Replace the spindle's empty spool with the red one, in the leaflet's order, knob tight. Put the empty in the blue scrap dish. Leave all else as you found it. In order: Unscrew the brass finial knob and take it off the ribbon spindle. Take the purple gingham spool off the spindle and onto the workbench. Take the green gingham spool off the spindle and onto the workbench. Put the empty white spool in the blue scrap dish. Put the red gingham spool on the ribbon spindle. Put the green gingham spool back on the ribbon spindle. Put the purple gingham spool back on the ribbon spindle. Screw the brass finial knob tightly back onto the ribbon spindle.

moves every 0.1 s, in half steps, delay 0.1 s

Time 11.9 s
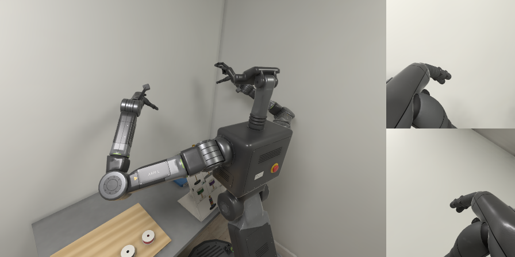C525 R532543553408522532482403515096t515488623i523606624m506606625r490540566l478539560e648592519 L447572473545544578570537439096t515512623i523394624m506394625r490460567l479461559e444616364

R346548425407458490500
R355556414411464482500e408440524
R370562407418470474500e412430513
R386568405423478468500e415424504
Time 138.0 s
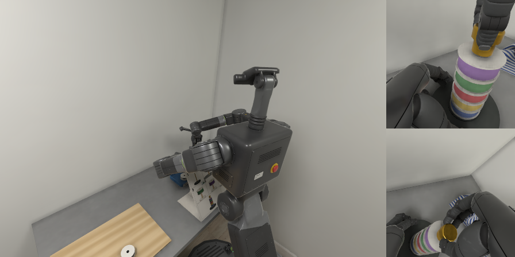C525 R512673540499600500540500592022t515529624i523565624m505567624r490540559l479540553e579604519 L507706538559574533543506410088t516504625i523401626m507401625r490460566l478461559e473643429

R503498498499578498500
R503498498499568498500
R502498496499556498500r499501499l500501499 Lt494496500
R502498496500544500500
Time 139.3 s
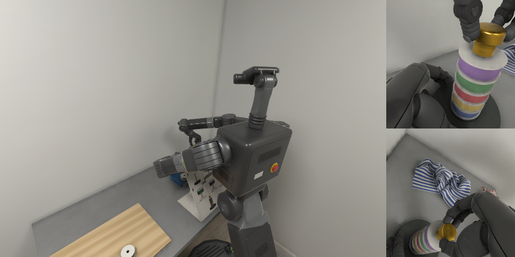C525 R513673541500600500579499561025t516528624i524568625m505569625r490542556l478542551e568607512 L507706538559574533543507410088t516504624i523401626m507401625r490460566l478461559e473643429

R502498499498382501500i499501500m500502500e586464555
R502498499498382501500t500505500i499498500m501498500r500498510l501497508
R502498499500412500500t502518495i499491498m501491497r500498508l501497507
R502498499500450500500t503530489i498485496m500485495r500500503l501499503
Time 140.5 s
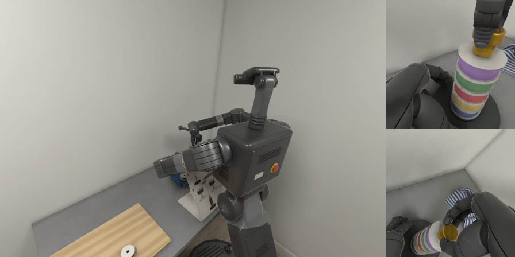C525 R512673540500600500541500591021t513531624i524564625m506569625r490541558l479540552e577604518 L507706538559574533543506410088t516504624i523401626m507401625r490460566l478461559e473643429

R505500496499574498500t506530487i497488496m500482493l500501499
R506500495500564500500t509532486i497488496m499481492r499501499
R505500494500550500500m498480492
R504498492498536501500t512531487e470506480 Lt493495501
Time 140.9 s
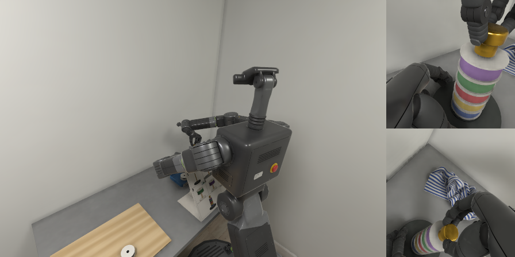C525 R513673541500600501580499560021t509531623i524564625m507570625r490542556l478541551e568608512 L507706538559574533543506410088t516505624i523401626m507401625r490460566l478461559e473643429

R502498493497522500500e481502484 Lt493494501
hold
Rt514531486i498487495r500501500 Lt494494500
hold
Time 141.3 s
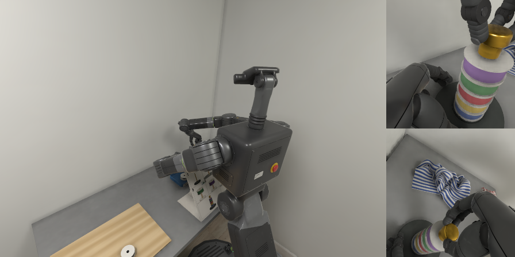C525 R513673541501600500585499553020t509532623i524564625m506571626r490543556l478541551e566608510 L507706538559574533543506410088t515504625i523401626m507401625r490460566l478461559e473643429

hold
hold
R496500495500496500500t504515495i498494498m500489496
R496500495501494502500t496499500i500501500m501500500 Lt495495500
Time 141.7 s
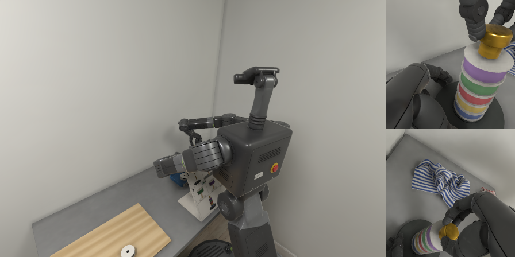C525 R513673541501600500585499553020t514533623i525564624m505571626r490543556l478541551e566608510 L507706538559574533543506410088t515504624i523401626m507401625r490460566l478461559e473643429

R496498495500494503500t496498500i500501500m500501500
R498494494498496501500 L498504497
R498484497498496501500t498498500i499500500m500499500 L492494493t494496500
R499468496t499498500m500499500 L483480488
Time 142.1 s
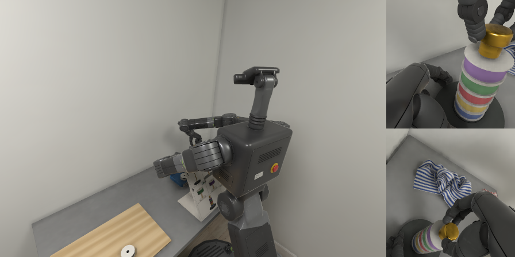C525 R513673541500600500583500555025t511531623i525567625m505574626r490543556l478541551e567607511 L507706538559574533542506410088t516504624i523401626m507401625r490460566l478461559e473643429

R504446492500496500500t501490501i499507500m500505499r500499502l500499501 L468456481501500502500t495496501
R512432483500492500500t503484501i500514500m501512499r500498505l500499504e524456522 L460434473t501503501i500498500m500498500
R533428468501482502500t503481501i500518500m501516499r500499504l500499503e546434535 L448418467t504506500e432456463
R551434452501470502500t503481500i500518500m501516499r500497504l501499505e566412541 L442412463t505506499
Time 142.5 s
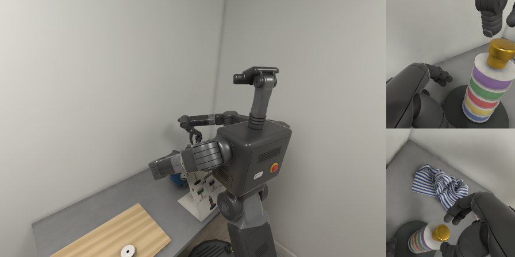C525 R515661538500600500580500560051t513516624i524580625m506585625r490541560l478540554e572599516 L499695533558574534543507410089t512504625i523399626m507400625r490460566l478461559e464639422

R564440439500464500500t502481500i499517500m500516500r500498504e568402534 L442410463
R566444438499464498500t501482500i499516500m500515500l500500503e560396520 L442410463
R562450443498468497500m500509500l500500502e550400507 L446418465
R552458453499472498500i500504500m500502500r500500502e544420502 L452428469
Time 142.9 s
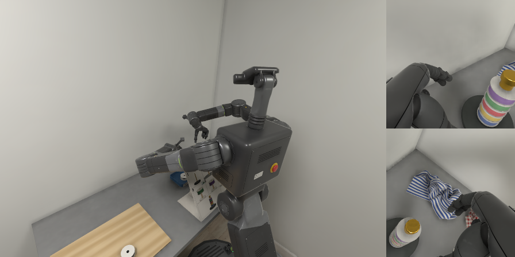C525 R527650527500600501564499577094t515493624i524601625m506603625r490539564l478540558e584580521 L487679527558574534543507410093t515507624i523399626m507399625r490460566l478461559e452628414

R540468463497478500500m500498500e536448501 L465446476
R526478475497486500500r500501501l501500501e524474502 L476460485
R516488488r500501501e511492502 L491482492
R506494495499498498500
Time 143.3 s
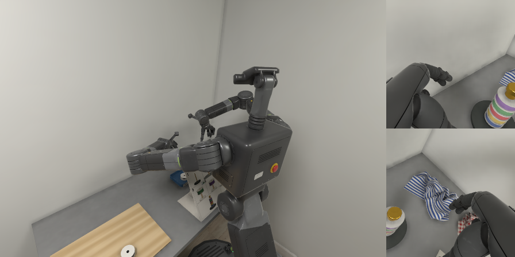C525 R532646522500600500555500583094t515492624i524601625m506602625r490540565l479540559e590573521 L482671523558574533543507410093t515507624i523399626m507399625r490460566l478461559e448621410

L502498499
hold
hold
hold
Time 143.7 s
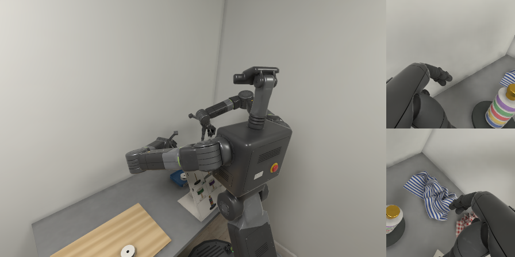C525 R532646521500600500555500583094t515492624i524601625m506602625r490540566l479540559e589573521 L482671523558574533542507410093t515507624i523399626m507399625r490460566l478461559e448621410

hold
hold
hold
hold
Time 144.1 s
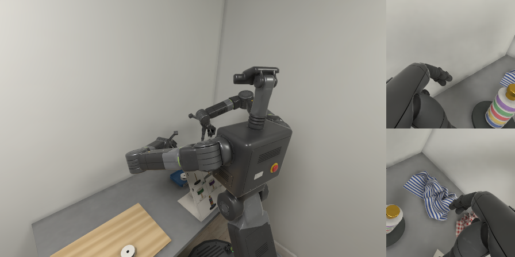C525 R533646521500600500555500583094t515492624i524601625m506602625r490540566l479540559e589573521 L482670523558574533542507410093t515507624i523399626m507399625r490460566l478461559e448621410

hold
hold
hold
hold
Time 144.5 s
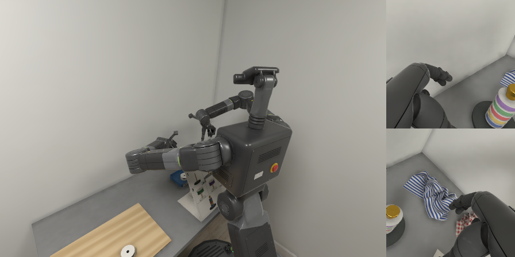C525 R532646521500600500555500583094t515492624i524601625m506602625r490540566l479540559e589573521 L482671523558574533542507410093t515507624i523399626m507399625r490460566l478461559e448621410

done
